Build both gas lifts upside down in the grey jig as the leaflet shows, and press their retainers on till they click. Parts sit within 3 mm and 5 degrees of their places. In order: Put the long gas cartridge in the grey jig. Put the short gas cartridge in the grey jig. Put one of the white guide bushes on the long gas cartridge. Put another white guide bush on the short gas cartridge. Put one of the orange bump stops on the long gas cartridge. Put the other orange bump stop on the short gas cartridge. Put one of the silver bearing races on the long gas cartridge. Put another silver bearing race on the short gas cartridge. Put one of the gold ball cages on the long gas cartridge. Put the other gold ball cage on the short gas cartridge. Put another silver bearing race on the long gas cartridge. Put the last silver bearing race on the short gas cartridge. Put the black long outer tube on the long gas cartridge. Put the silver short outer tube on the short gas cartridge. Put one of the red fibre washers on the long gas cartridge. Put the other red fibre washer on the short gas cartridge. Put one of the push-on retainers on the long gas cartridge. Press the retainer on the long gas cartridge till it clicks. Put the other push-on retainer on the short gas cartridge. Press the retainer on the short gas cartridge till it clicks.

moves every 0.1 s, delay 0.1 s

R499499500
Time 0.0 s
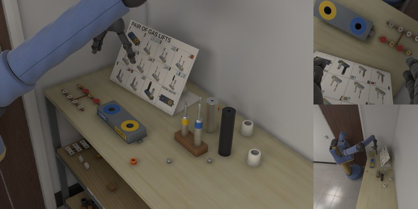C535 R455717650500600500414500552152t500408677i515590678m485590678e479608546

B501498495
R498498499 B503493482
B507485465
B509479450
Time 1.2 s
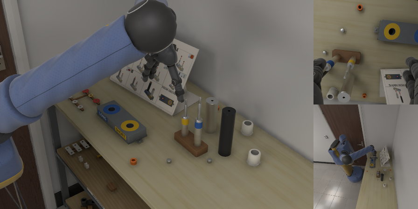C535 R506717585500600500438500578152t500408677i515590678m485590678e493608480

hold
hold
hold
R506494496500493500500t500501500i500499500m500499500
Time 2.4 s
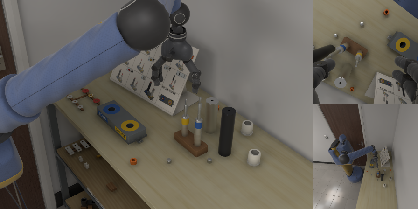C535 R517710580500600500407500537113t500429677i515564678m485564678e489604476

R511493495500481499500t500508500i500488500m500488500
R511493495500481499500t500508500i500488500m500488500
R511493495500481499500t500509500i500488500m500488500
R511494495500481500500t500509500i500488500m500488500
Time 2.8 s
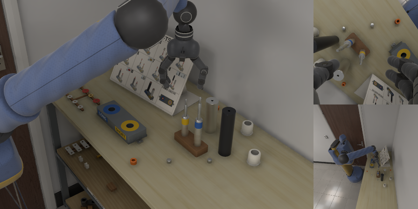C535 R523707578500600500400500510088t500438677i515549678m485549678e488602475

R511494494500481500500t500510500i500488500m500488500e497496501
R511494494500482499500t500510500i500488500m500488500
R511494494500482499500t500511500i500488500m500488500
R512495494500481500500t500512500i500495500m500495500
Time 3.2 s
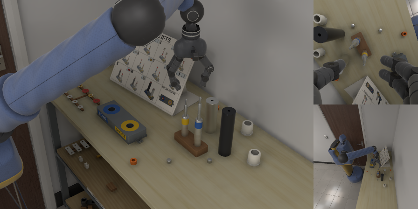C535 R528705576500600500402500483062t500451677i515535678m485535678e487600475

R514495494500481500500t500512500i500496500m500496500
R514497493500481499500t500512500i500498500m500498500
R514498493500481499500t500502500i500497500m500497500e498497504
R514503493499481499500t500507498i500493498m500493498e501500504
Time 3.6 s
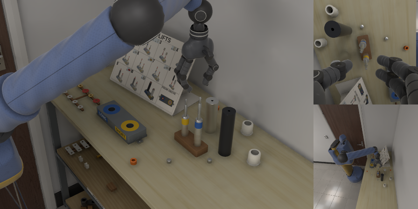C535 R534705573499600500410500456045t500464677i515531678m485531678e486599475

R513508495500483499500t500502500i500499500m500499500e508510502
R509513497500489500500t500509498i500496499m500496499e515520498
R503514499500495500500t500501501i500503501m500503501e513519497
R499509500t500501501
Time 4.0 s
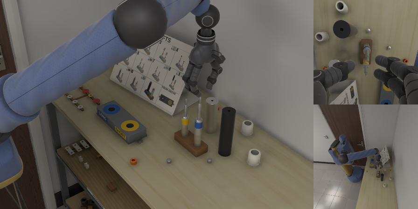C535 R539710571499600500419499441035t500469676i515527677m485527677e489604475

hold
hold
hold
hold
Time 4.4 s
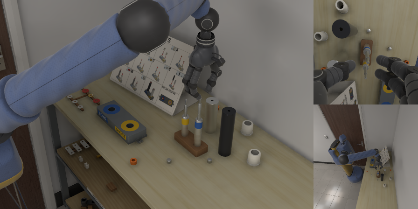C535 R538711571500600500419500441039t500468677i515530678m485530678e490605475

hold
R499498500
R498497499
hold
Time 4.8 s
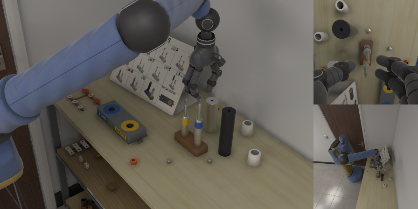C535 R539711571500600500419500441039t500468677i515530678m485530678e490605475

hold
hold
R498509501
R497520500
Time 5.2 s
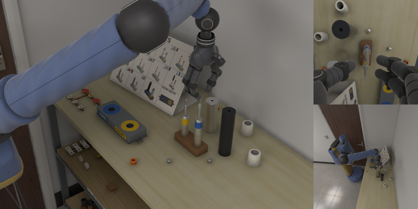C535 R538712571500600500419500441039t500468677i515530678m485530678e490605474

R497532500
R498537500e517526497
R498541500e521534496
R498539500
